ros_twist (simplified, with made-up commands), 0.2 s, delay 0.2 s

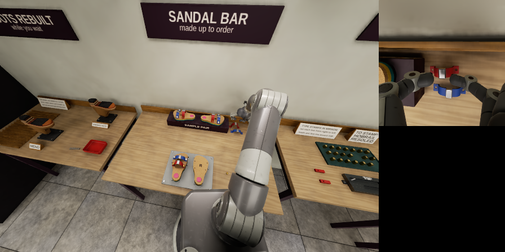R 755 -269 912, 30 8 -95, -21 -97 -15, 28, tips 0 -27 158, 30 125 157, 0 24 160, -30 125 157. Base. Camera 17 155 1702, 65 -1 -76, -1 -100 0

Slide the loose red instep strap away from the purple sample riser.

twist: {linear: {x: -0.004, y: 0.000, z: -0.041}, angular: {x: 0.00, y: 0.00, z: 0.00}}
gripper: {position: 0.028}
thumb: {thumb_x: 0.000, thumb_y: 0.000, thumb_z: 0.000}
index: {index_x: 0.000, index_y: 0.000, index_z: 0.000}
middle: {middle_x: 0.000, middle_y: 0.000, middle_z: 0.000}
ring: {ring_x: 0.000, ring_y: 0.000, ring_z: 0.000}
cmd_vel: {linear: {x: 0.000, y: 0.000}, angular: {z: 0.00}}
